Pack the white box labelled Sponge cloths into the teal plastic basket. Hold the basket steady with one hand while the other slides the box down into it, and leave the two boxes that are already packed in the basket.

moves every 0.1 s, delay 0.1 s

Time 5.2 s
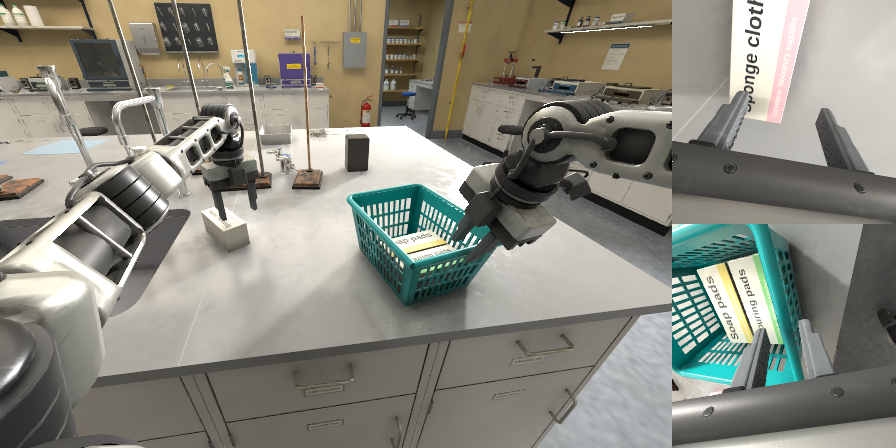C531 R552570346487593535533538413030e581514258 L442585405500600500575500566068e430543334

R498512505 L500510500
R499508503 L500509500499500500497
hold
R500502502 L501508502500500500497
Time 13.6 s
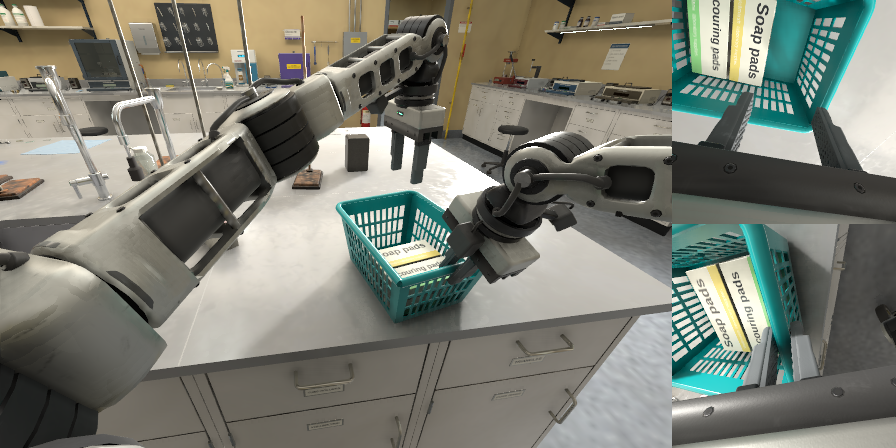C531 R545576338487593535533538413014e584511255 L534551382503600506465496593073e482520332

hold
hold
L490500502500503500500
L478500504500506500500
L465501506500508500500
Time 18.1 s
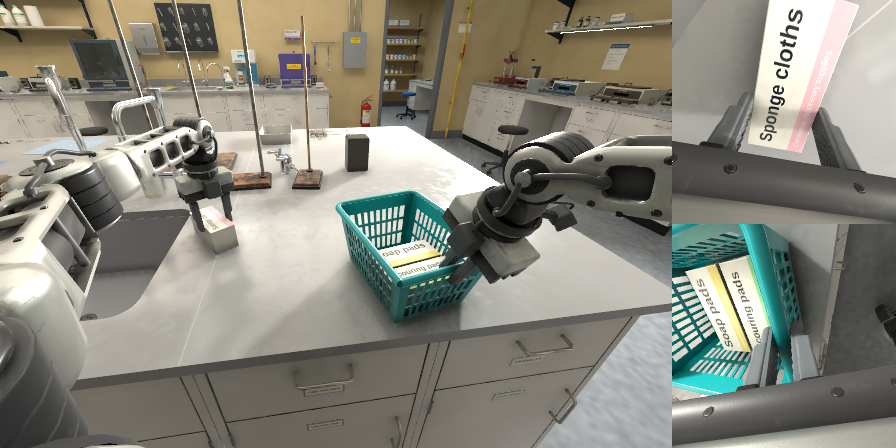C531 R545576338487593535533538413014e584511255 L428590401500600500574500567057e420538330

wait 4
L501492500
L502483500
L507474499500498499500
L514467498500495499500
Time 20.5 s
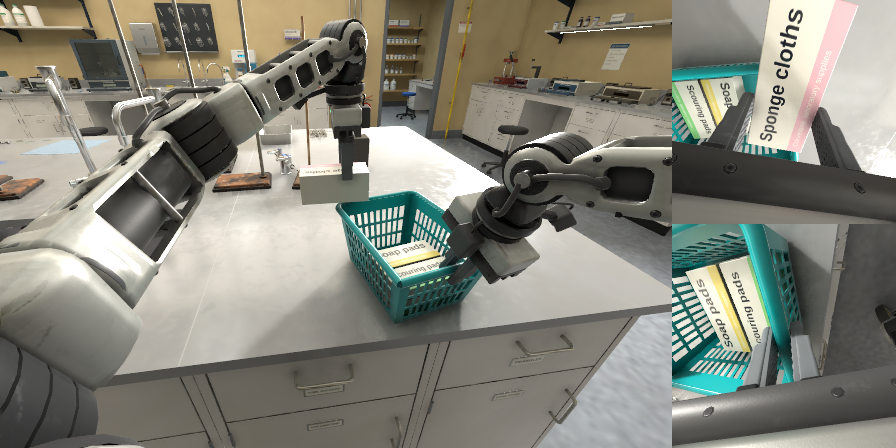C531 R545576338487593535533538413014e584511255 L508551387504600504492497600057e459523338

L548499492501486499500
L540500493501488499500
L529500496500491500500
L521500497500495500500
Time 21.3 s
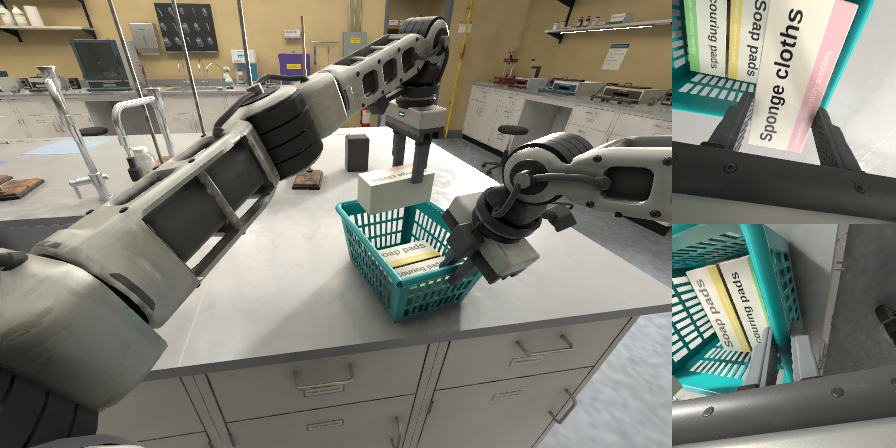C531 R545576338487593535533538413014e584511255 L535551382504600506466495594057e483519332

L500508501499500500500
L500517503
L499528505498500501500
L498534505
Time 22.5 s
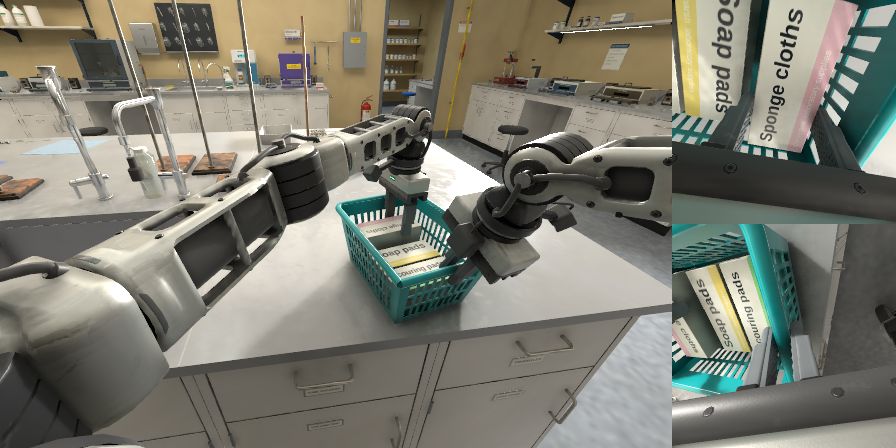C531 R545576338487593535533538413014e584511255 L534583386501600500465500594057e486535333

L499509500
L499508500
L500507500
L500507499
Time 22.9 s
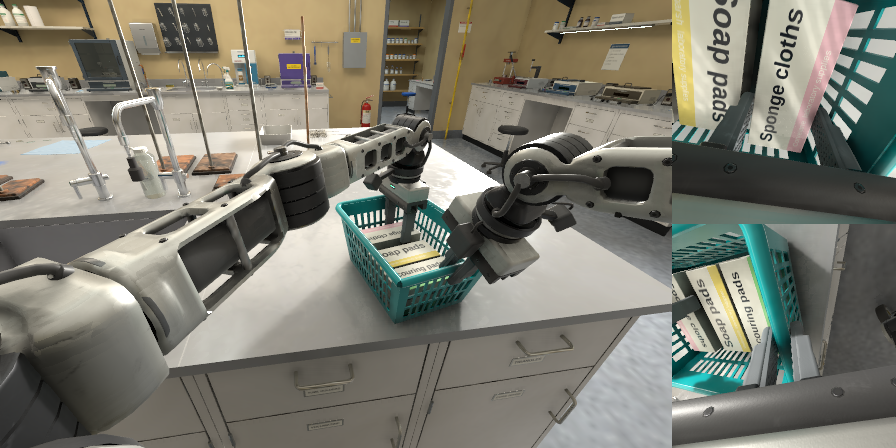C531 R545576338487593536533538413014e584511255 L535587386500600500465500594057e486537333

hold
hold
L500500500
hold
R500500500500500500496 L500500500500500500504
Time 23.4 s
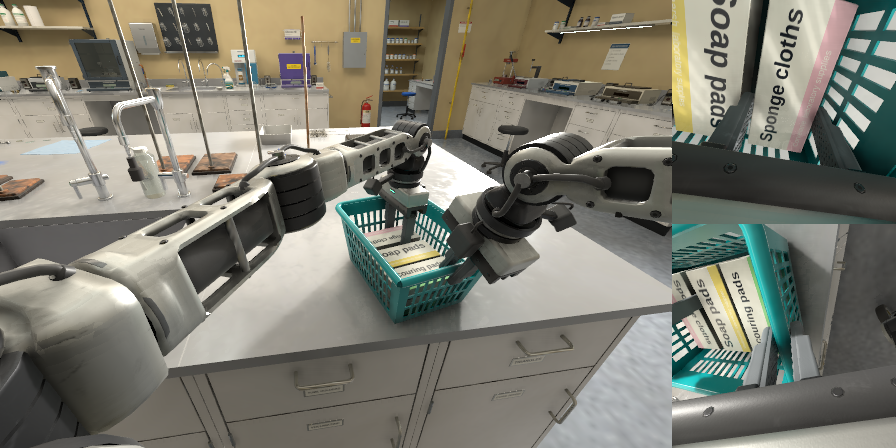C531 R545576338487593535533538413014e584511255 L535589385500600500465500594057e485538333

hold
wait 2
L499499501
L499494501
L499487501
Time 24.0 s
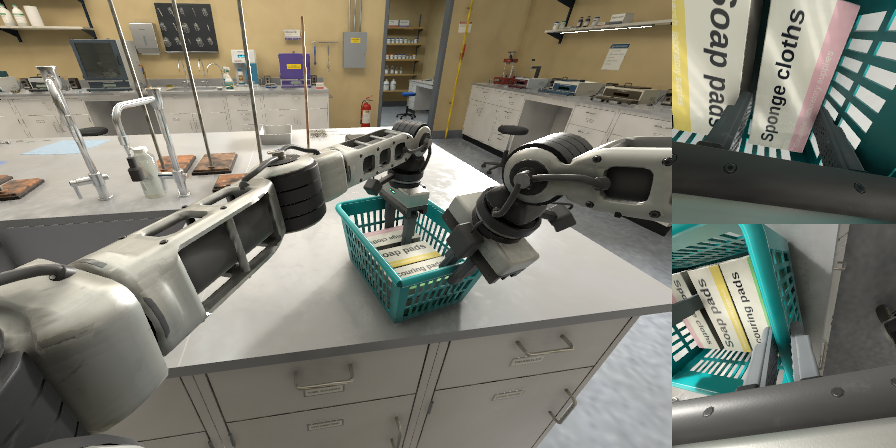C531 R545576338487593536533538413014e584511255 L535589385500600500465500594061e485538333

L499478500
L499472497
R502500502 L496464492
R503500504 L492458488
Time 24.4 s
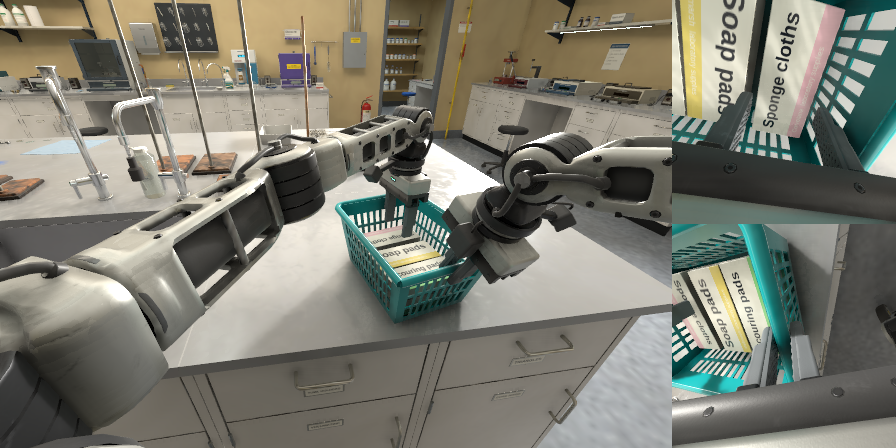C531 R545576338487593536533538413014e584511255 L534581385500600500465500594061e484534333

R505500508 L489455484
R506500510 L488455481500500500540
R508500513 L487459480500500500540
R509500514 L488465480499500500540e480481501
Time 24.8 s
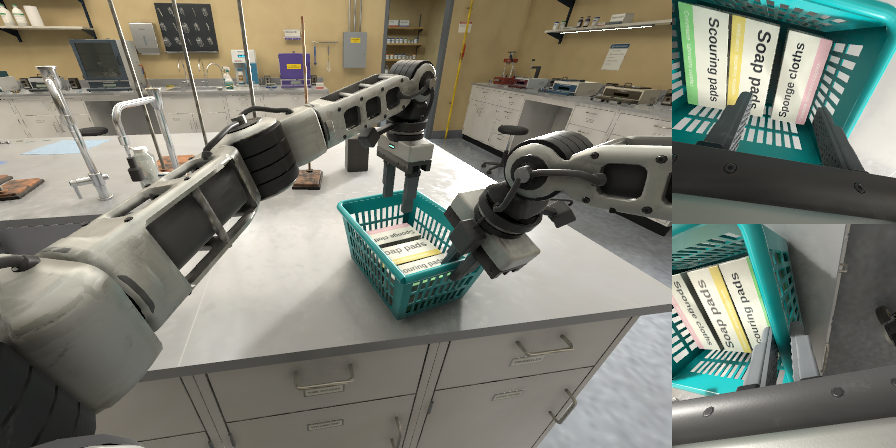C531 R547576341487593535533538413014e583513256 L530563378500600501465499594067e475527336

R509500513 L490473483499500500513e483480499
R507500511 L492480487e487484499
R505500508 L495489493e493491499
R504500507500501500531 L498497498
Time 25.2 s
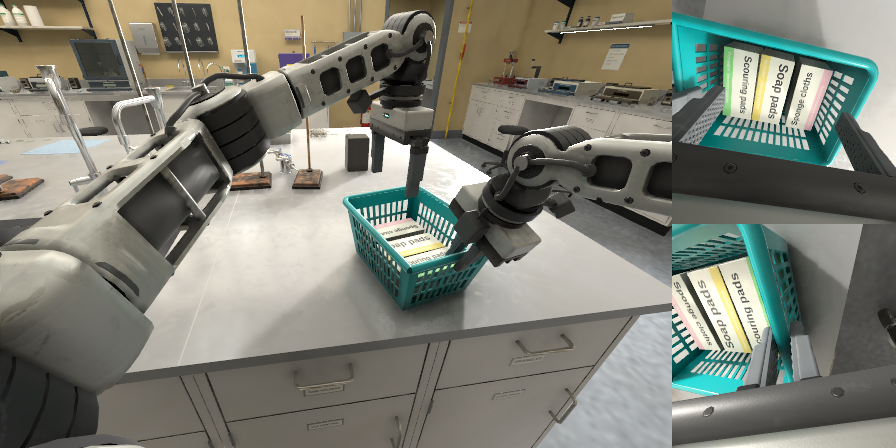C531 R550575346487593535533537413014e581516259 L526550371500600500465500594110e467519336

hold
hold
hold
R501498499
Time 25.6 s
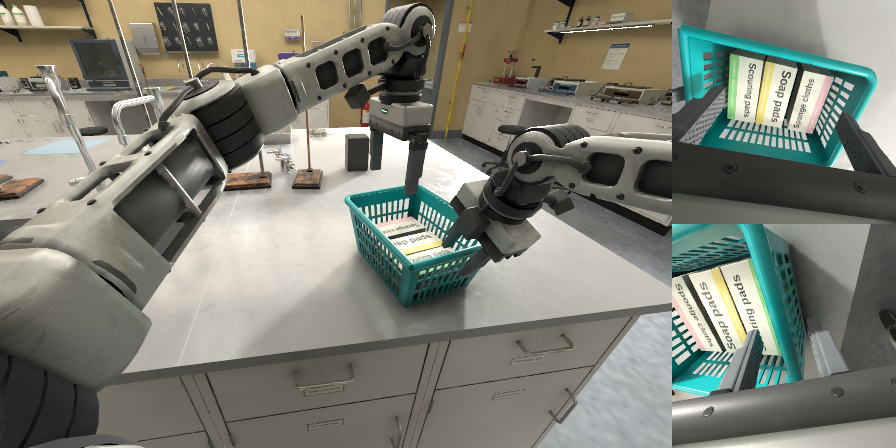C531 R551575348487593535532537413045e579517260 L525549371500600500465500594110e466518336

R502491496
R503482492
R504472486
R505466480500500500540
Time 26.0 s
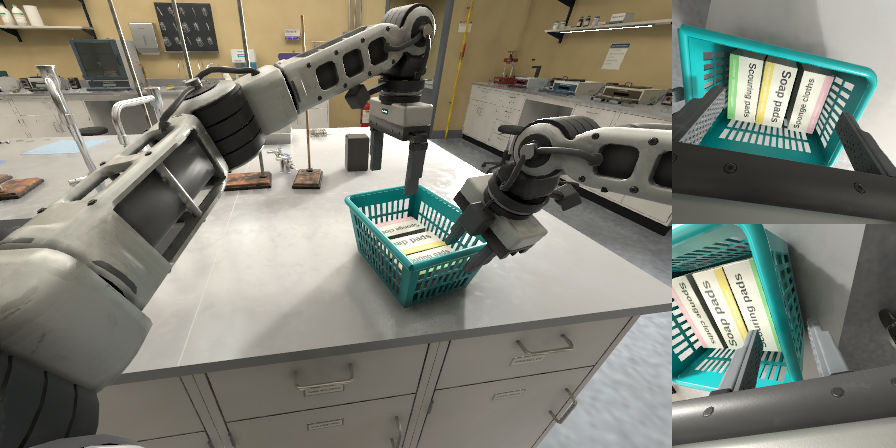C531 R552573346487593535532538413045e581515258 L525549371500600500465500594110e466518336

R504464476500499500540
R504467474500500500540
R503474477500500500525
R502481481
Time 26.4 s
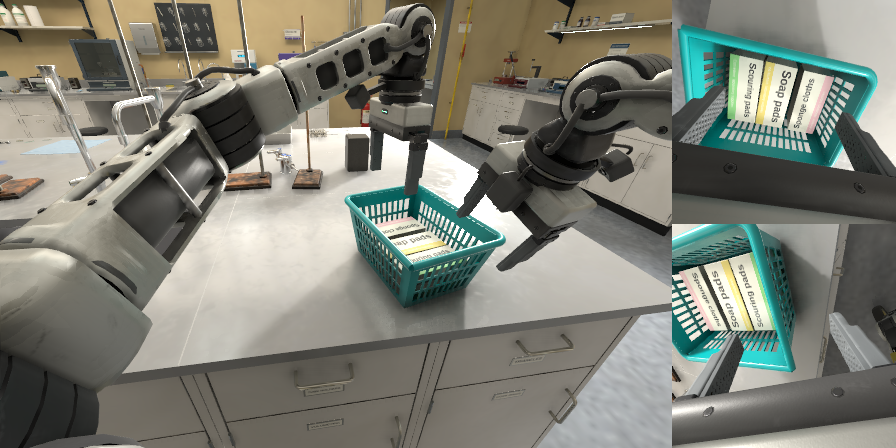C531 R553559338487593536533538413086e587505250 L525549371500600500465500594110e466518336

R501490490
hold
R500501500
hold
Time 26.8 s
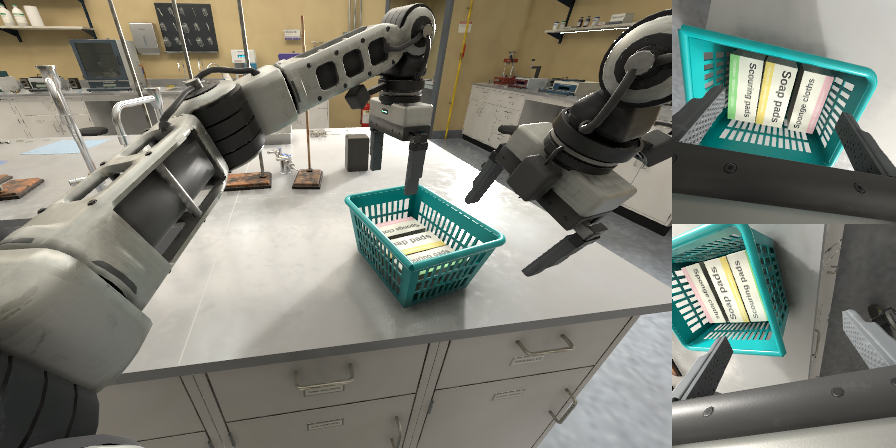C531 R554552331487593536533538413110e589502245 L525549371500600500465500594110e466519336

hold
R500500500
hold
hold
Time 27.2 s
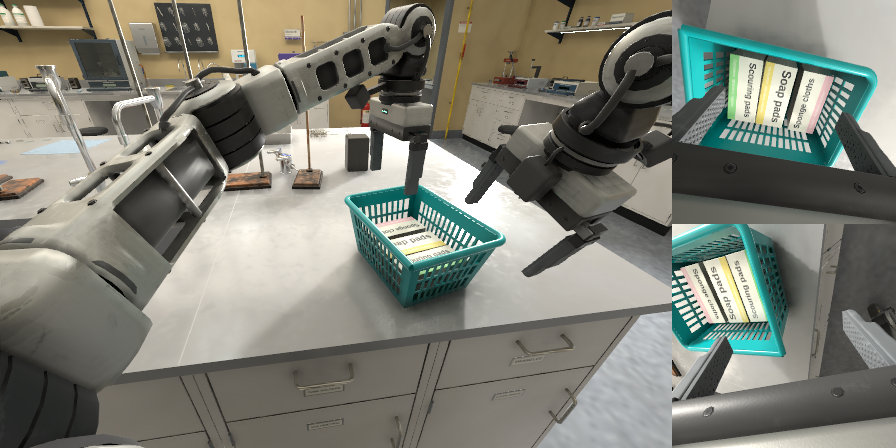C531 R554552331487593535533538413110e589502245 L525549371500600500465500594110e466518336

hold
hold
hold
hold
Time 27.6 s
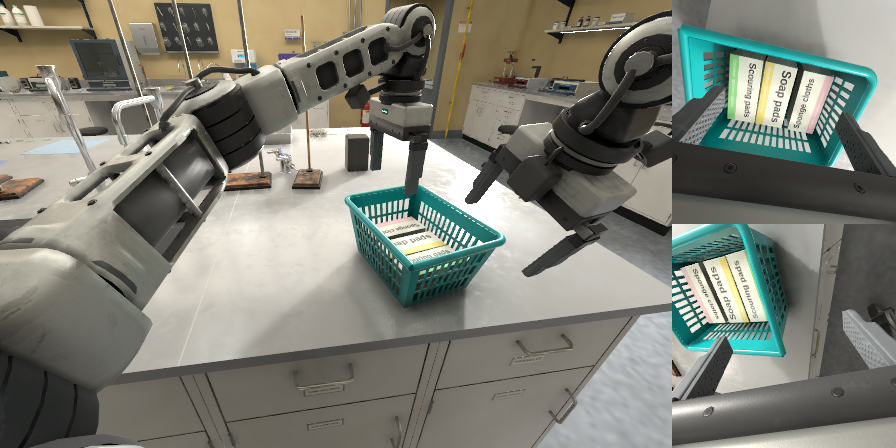C531 R554552331487593535533538413110e589502245 L525549371500600500465500594110e466518336

done
